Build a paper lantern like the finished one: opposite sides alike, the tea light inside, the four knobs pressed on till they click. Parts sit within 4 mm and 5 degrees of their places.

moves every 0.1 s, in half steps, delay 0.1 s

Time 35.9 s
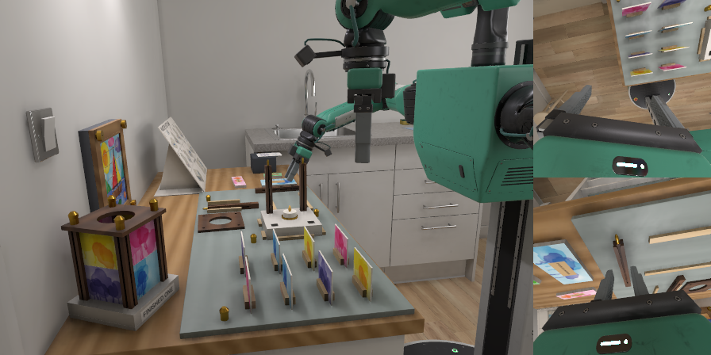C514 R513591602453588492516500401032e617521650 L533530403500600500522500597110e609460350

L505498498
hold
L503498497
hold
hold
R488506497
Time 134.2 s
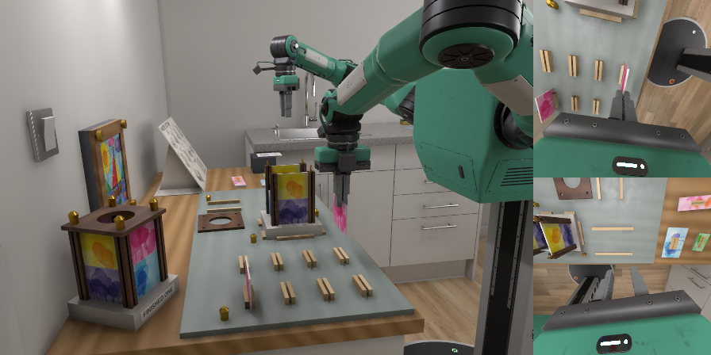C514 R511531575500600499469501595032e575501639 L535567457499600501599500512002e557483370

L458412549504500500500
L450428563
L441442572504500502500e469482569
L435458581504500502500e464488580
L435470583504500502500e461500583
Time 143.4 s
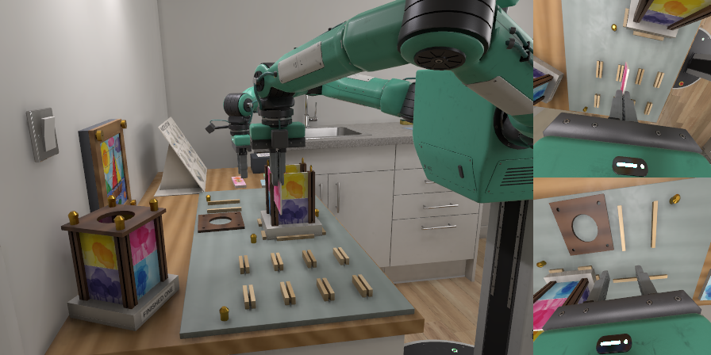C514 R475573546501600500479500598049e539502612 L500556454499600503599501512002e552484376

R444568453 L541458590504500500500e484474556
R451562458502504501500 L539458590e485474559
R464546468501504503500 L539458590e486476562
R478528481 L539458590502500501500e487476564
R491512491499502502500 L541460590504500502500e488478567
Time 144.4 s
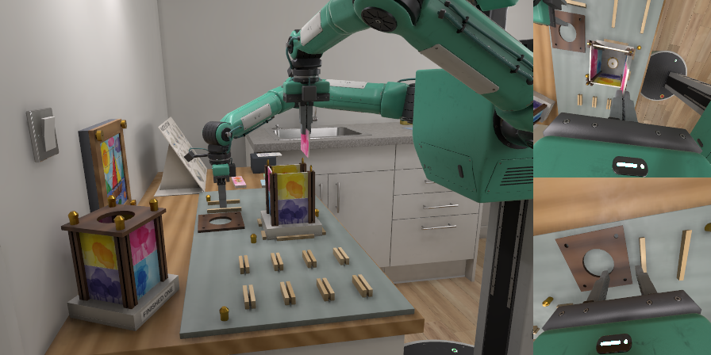C514 R459592534500600500484500599049e525511594 L521535504499600507599500511002e547469410

L508516512
L504524502502500501500
L503518499
hold
hold
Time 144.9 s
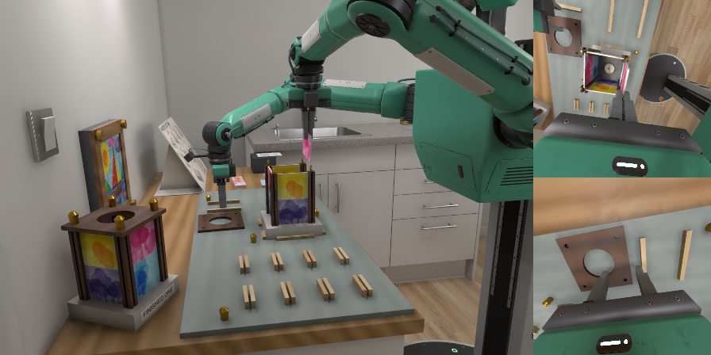C514 R459592534500600500484500599049e525511594 L522539507499600507599500511002e545470414

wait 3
L502498496
hold
L503498497
L503498497
hold
hold
L501512498502498501505
L501526498503498499500
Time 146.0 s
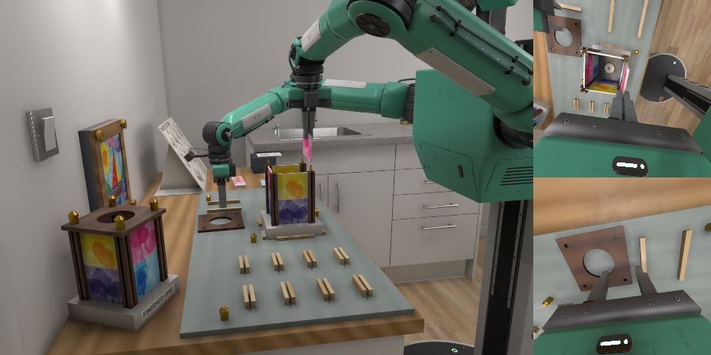C514 R459592534500600500484500599049e525511594 L522539507499600507599500511002e545470413

L501528498
L501522498e495508502
L503514497
L504508495
L504510495497500501500
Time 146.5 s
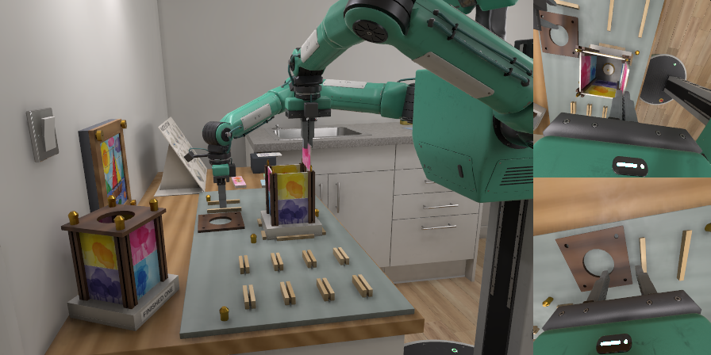C514 R459592534500600500484500599049e525511594 L522546507499600508599500512002e544472413

L503516499494500499500
L502526505490500498500
L501536507489500500500
L502550505491500500500
L502558501e487524520
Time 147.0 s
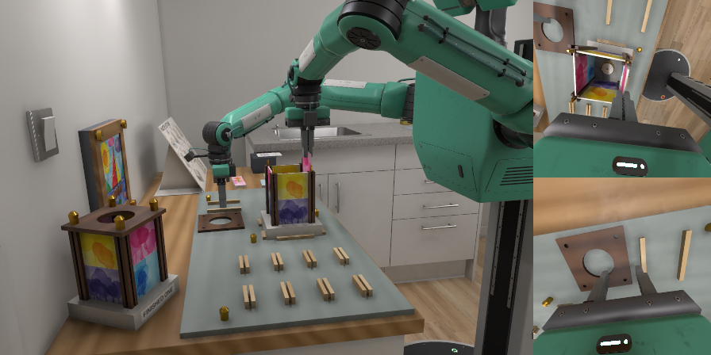C514 R459592534500600500484500599049e525511594 L522553508500600501599500512002e542474418

L503550499e490522513
L503536497e490520507
L503518497
L501504498
hold
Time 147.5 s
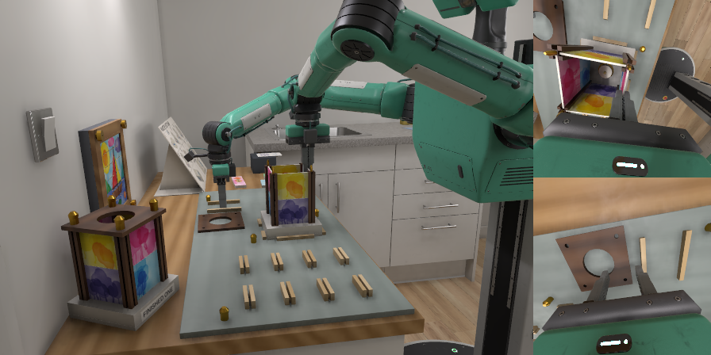C514 R459592534500600500484500599049e525511594 L522563508500600500599500512002e540479421

hold
R493520497 L503498499500500500515
R486542496
R487548494500498500500
R493536497
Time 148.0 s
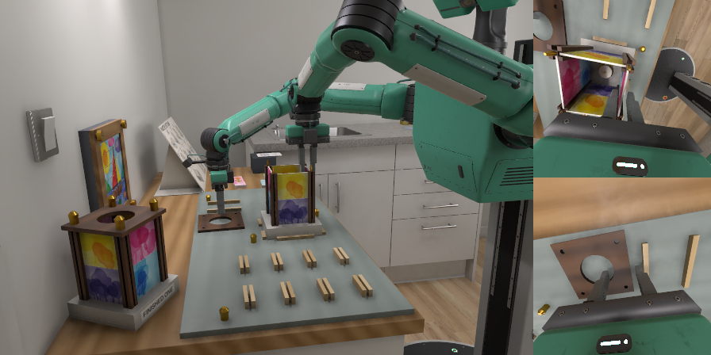C514 R457599534501600500484500599049e524514593 L522563508500600500599500512017e540479422

R498518499
hold
hold
R501498498500500500460
R501498498500500500460
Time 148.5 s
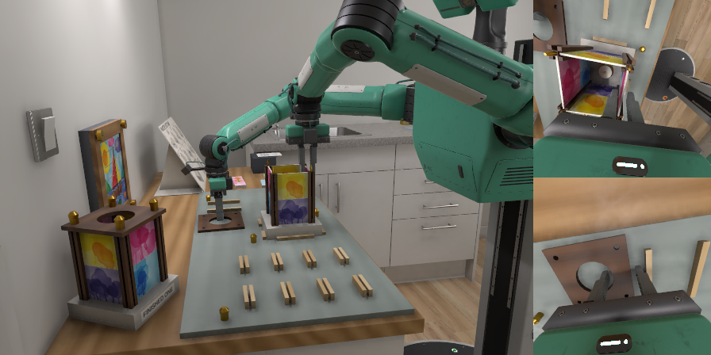C514 R456602534501600500483501599049e523517591 L522563508500600500599500512017e540479422

R503498497500500500460
R503498497
hold
hold
R503474499e501486498 L503474497
R503448499e504472502 L500450496500500500512
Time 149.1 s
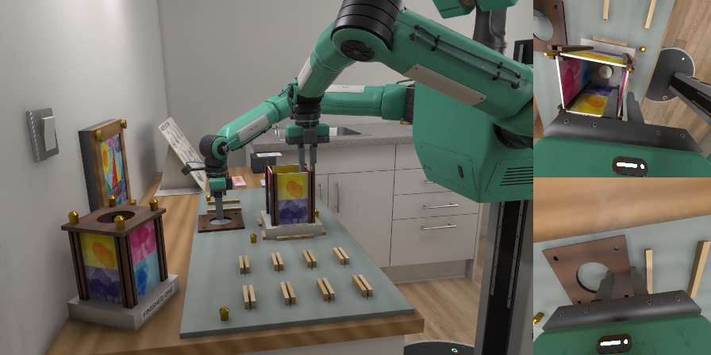C514 R457602533501600500483501599031e523517591 L522563508500600500599500512017e540479422

R503416497e504462502 L495438482
R503398497500502500500 L490446465
R506390496 L477474435
R513392495 L463504411e505514425
R523394493 L457524400e505522421
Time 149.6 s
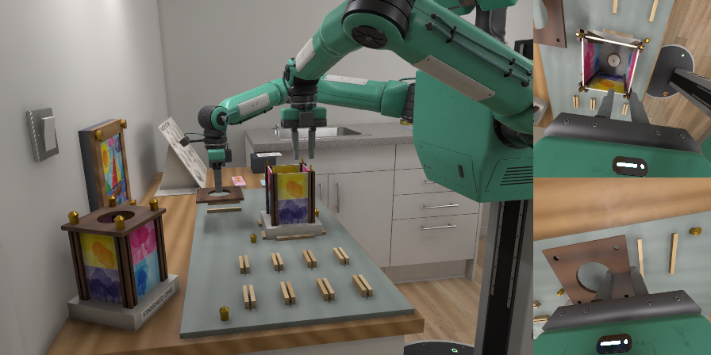C514 R457581533500600499484501599031e526506593 L518551501500600500599500512029e543475413

R534394489 L458530398e506526424
R550402485500502500500 L462532400e508528427
R565414481 L461534401e509530430
R581436475 L459534401e512530433
R593458469 L459532401e513532436
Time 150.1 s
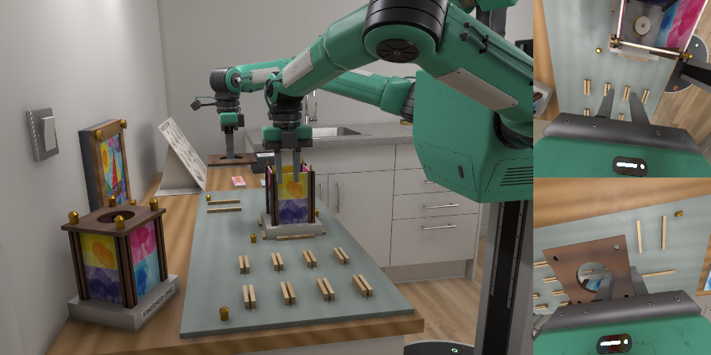C514 R470553530500600499485501599031e532493598 L505561471500600500599500512029e545481392

R602480469501502498500 L459532401e514536438
R604492468 L458532402e516532446
R602502469 L457534400e516532450
R592504471 L458532402e517532453
R568506480 L459532401e514534458
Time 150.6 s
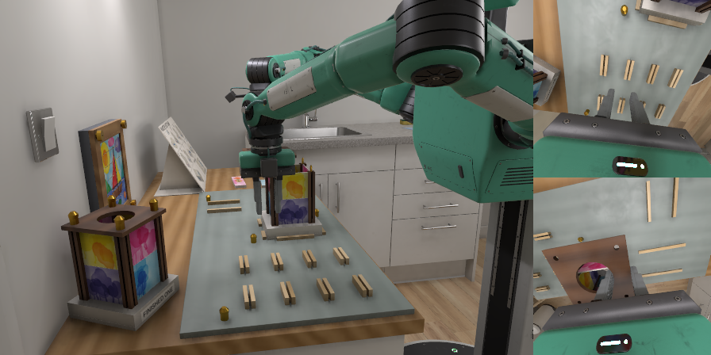C514 R494549522500600500486500599031e538488604 L494569447500600500599500512029e550489376

R542508488 L458532402502500501500e514532463
R520506494 L456532402e512532468
L458534402e510534472
L458532402e505536478
L460534408e502532486
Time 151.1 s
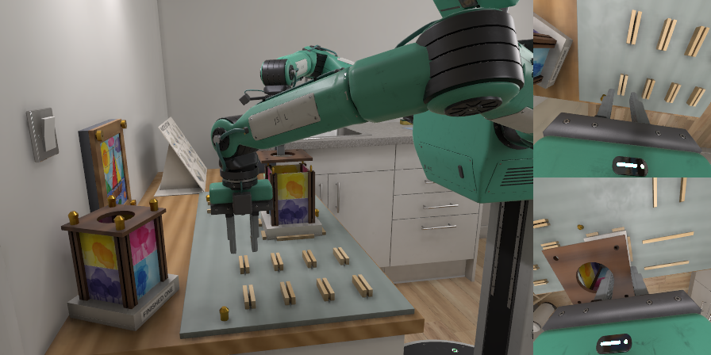C514 R504551519501600500486500599031e539487605 L482578420500600501599500512029e554497365

L468534424
L478536446
R502498501 L489534471
L498532490
L502518501
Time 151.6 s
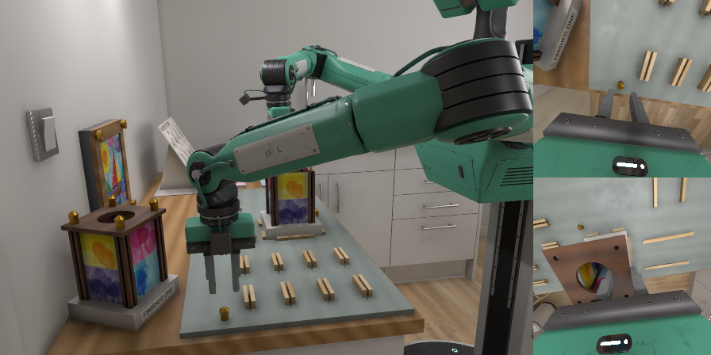C514 R504551519501600500486500599031e539487605 L474589402500600501599500512029e555505362

hold
hold
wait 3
R502498501 L501498503
hold
L503498503
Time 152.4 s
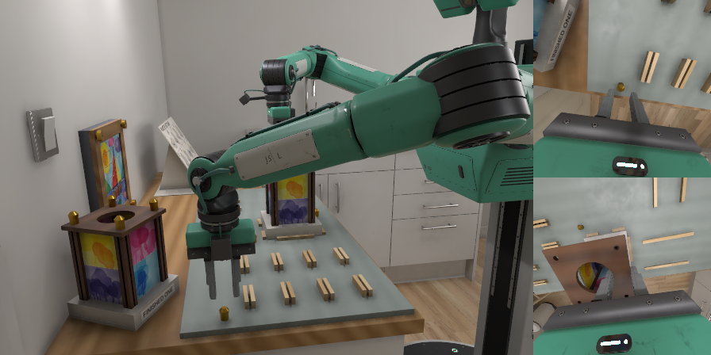C514 R504551519501600500486500599031e539487605 L474591402500600501599500512029e554507362

hold
L502496501
hold
R510500502
R526502505498502499500
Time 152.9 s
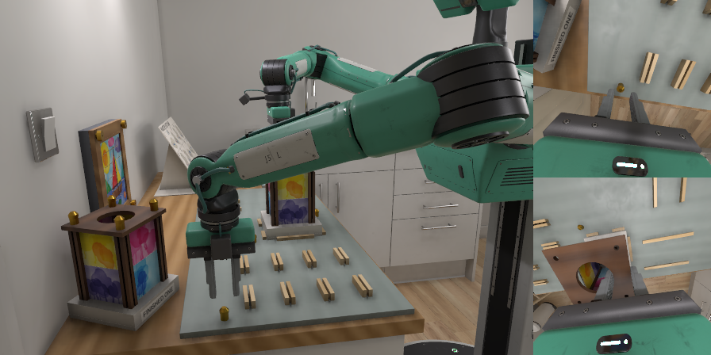C514 R504551519501600500486500599031e539487605 L474591403500600501599500512029e554507362

R529504504
R517506501
R506510501
R502514501e496500494
R500516500
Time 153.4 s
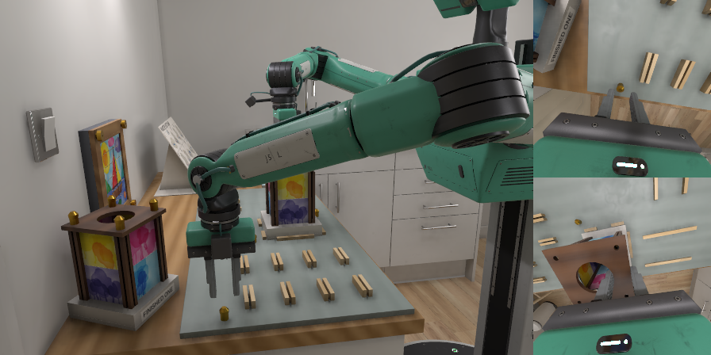C514 R508553520501600499487501599031e540488607 L474591403500600501599500512029e554506362

R502516501
R502518501
R502520501
R503516499
hold
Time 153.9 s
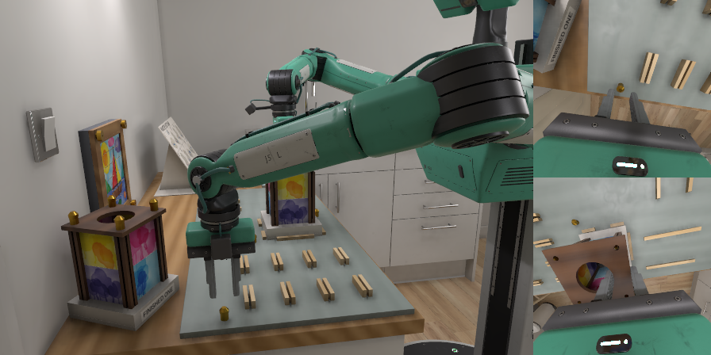C514 R508558520501600499487501599031e539490607 L474591403500600501599500512029e554506362

hold
hold
R502500501500500500515 L498524499
L496548498498500499500
L498552499e485526515
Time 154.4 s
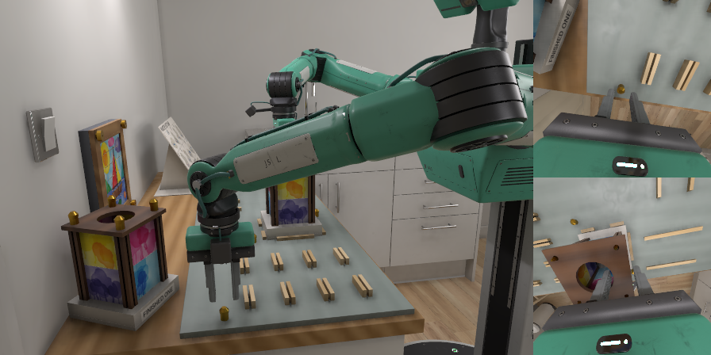C514 R508559520501600499487501599046e538490607 L474594403500600501599500512029e554508363

L500538500e488518512
L502520501499500502500
hold
hold
L503498499500500500471
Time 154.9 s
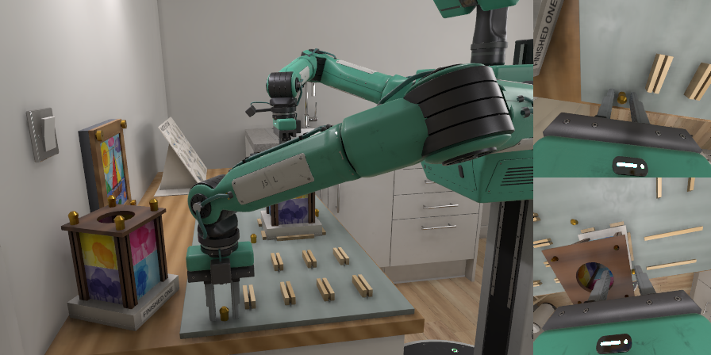C514 R508559520501600499487501599046e539490607 L474602403500600500599500512029e552512364

hold
hold
hold
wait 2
R502478501 L503484508
R501458503 L506472520
